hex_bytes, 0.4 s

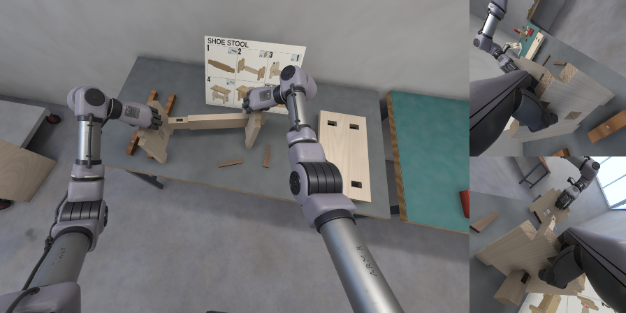R 74 655 454, -18 93 33, -98 -15 -13, 18, tips 15 29 124, 22 62 126, 5 62 125, -12 63 122, -31 62 109. L -315 643 377, 5 94 34, -98 -1 18, 18, tips 16 -27 125, 22 -60 125, 5 -60 125, -12 -59 122, -30 -57 109. Base. Camera 831, 0 93 36, 100 0 0

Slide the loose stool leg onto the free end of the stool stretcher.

800800800800800800F6D8008008008008008008008008008007F37F680080C8086477AB7F96C380B5BAF7B8008008008008008008008008008008008007F27F67FD800800800
